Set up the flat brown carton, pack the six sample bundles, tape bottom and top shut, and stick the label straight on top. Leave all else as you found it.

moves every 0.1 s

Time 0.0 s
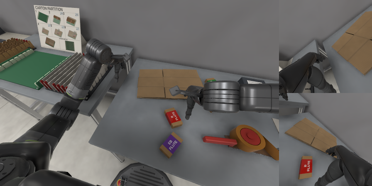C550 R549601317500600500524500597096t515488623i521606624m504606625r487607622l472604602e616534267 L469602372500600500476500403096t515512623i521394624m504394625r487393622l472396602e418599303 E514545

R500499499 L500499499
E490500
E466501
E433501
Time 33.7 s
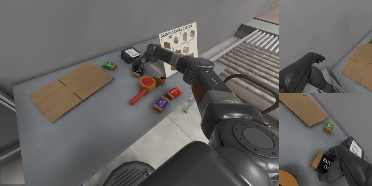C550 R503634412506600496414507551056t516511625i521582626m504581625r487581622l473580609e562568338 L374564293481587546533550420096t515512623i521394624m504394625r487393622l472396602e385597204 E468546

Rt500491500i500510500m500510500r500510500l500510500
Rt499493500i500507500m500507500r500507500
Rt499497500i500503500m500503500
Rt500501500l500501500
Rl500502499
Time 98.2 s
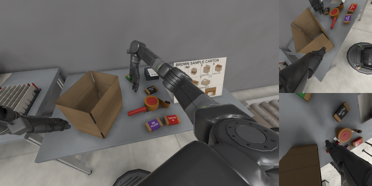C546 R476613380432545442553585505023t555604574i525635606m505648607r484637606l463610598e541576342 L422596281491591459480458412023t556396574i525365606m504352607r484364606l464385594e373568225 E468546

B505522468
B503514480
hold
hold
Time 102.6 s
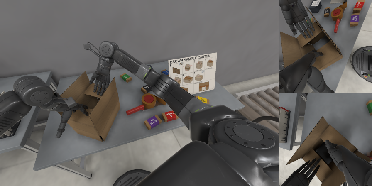C547 R440598347464545419482582554020t555604574i525634607m504643613r482628612l463610598e528582338 L428611308490591459479458412096t517531614i524375615m501343597r483360603l466391599e382572244 E468546

R505464518m497503496 L495464479m503508509
R506456520m499510491r501504497 L495457477m503510511
R507455520m502513488 L496455477m502513513
R507456520m503510491 L496455479e492473493
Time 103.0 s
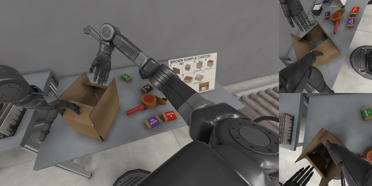C547 R442582355464544418482583553022t555604574i525635606m502646608r484636606l463610598e525570340 L426595299490591460479458412096t517531614i524374614m505353608r483360603l466391599e378565240 E468546

R513467513506496502500m503503497 L497465491502500500500m500501502e493470494
R525484499515489506500m501499502 L499481511505501499500m499496496e497480499
R533499490522484508500m500497503 L501495525508500498500
R532504487525483509500 L504501529509500497500
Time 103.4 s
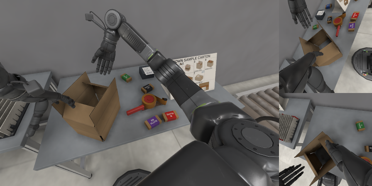C547 R451574357471557423469570564023t555604574i525635606m504649606r484636606l463610598e533568343 L425586302491594466478465409096t517531614i524374614m505353608r483360603l466391599e377558239 E468546

R530504485526482509500m500499501 L503504527510500498500m500499499
R529504484526481509500 L502505526510500498500
R528504483525481509500 L501505525511500497500e505515505
R528505483525481509500 L501505525511500497500
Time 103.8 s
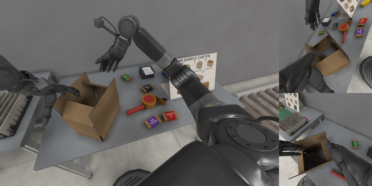C547 R464578352480580443442537573023t555604574i525635606m504648607r484636606l463610598e550575342 L426588314495598480477479405096t517531614i524374614m504352607r483360603l466391599e378562242 E468546

R528506484525481509500 L502505525511500498500
R529507484525481509500 L502504526510500498500
R528509484525482509500e550507483 L502504526510500498500
R527511484525482509500 L502505525511500497500
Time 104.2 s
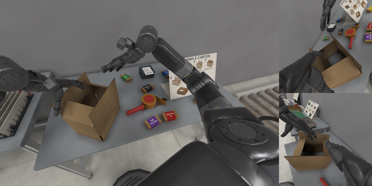C547 R476582347480594471421501561023t555604574i525635606m504648607r484636606l463610598e570579336 L427591326498600494476494403096t517531614i524374614m504352607r483360603l466391599e380566244 E468546

R525513485525481509500 L502505525511500497500
R523516486525481509500 L501505525511500498500
R522523487523484508500 L502506528509500498500
R523532487519487507500 L503507533508500498500
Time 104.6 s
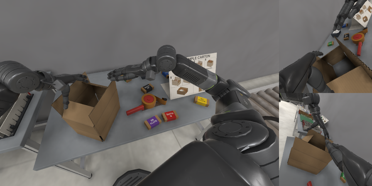C547 R485589342471596500410473534023t555604574i525635606m504648607r484636606l463610598e593579323 L427593339502600508476509403096t517531614i524374614m504352607r483360603l466391599e383571247 E468546

R518529490512491505500 L502506529506500499500
R508515494505495502500 L501503514
hold
R498499499
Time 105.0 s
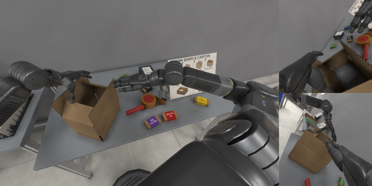C547 R490597340466594508409465522023t555604574i525635606m504648607r484636606l463610598e603573316 L428595347503599513476514404096t517531614i524374614m504352607r483360603l466391599e386573250 E468546

hold
hold
hold
hold
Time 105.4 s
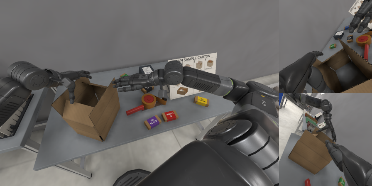C547 R490597341466594508409466522023t555604574i525635606m504648607r484636606l463610598e603573316 L428595347503599514476514404096t517531614i524374614m504352607r483360603l466391599e386573250 E468546

R500499499
hold
hold
R494503498501501502500 L499514504503500499500
R488508498501501504500 L499529509505500498500
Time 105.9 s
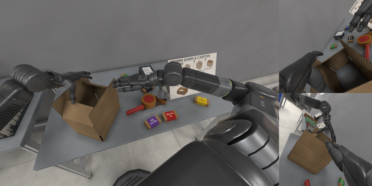C547 R488598341465593509410464523023t555604574i525635606m504648607r484636606l463610598e603574316 L428599349504599516476516404096t517531614i524374614m504352607r483360603l466391599e386574250 E468546

R484512498501500505500 L499536510502500499500
R483512500502500505500 L500534509497500500500
R483512502502500505500 L501534507492500502500t500498501
R484512503502500505500 L501532506490500503500t501498501
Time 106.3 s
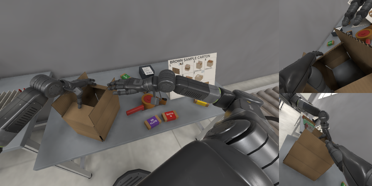C547 R481603341458590510413457522023t555604574i525635606m504648607r484636606l463610598e598584316 L428613352503600509476510403096t517531614i524374613m504352607r483360603l466391599e390580252 E468546

R485510503501500504500 L501531506491500503500t504499501l504502501
R487508501501500503500 L500529505492500502500i500503502e512501512
R491504501 L500520502t504500501i500506504l501500500
Lt504499501l498500500
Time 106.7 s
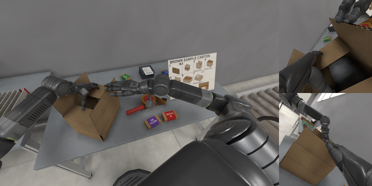C546 R477606343455588511414453521023t555604574i525635606m504648607r484636606l463610598e594590316 L428621355501600502476502403096t521531614i524372612m504352607r483360603l469392599e395580258 E468546

Lt503498501i499506504l497500500
Lt499497501m499501501l498500500
L499507499
hold
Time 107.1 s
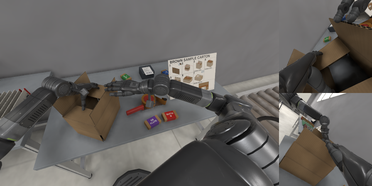C546 R477606343455588512414453521023t555604574i525635606m504648607r484636606l463610598e594590316 L429621355501600503476503403096t521531614i523372612m504352607r483360603l466392599e394581257 E468546

R499499501
hold
R498500501
R498500501
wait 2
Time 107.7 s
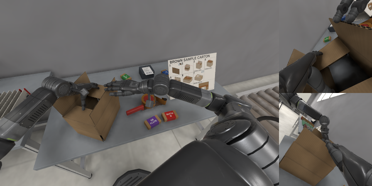C546 R477606343455588512414453521023t555604574i525635606m504648607r484636606l463610598e593591316 L429621355501600503476503403096t521531614i523372612m504352607r483360603l466392599e394581257 E468546

R499509502
R497517504
R490517505500499500500
R483515506i499493506r499494505
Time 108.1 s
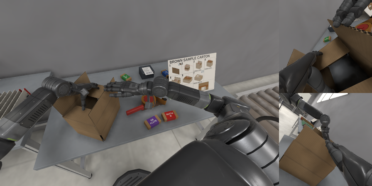C546 R475609344453587512415451520025t555604574i526640601m504649607r484641602l463610598e592593316 L428621355501600503476503403096t520530614i523372612m504352607r483360603l466392599e394581258 E468546

R478515506i499488511m500499501r499489509
R476516506m501498502r499488510
R475519506497501495500m501497503
R476520507497501494500i500492507r500491508 L499506500
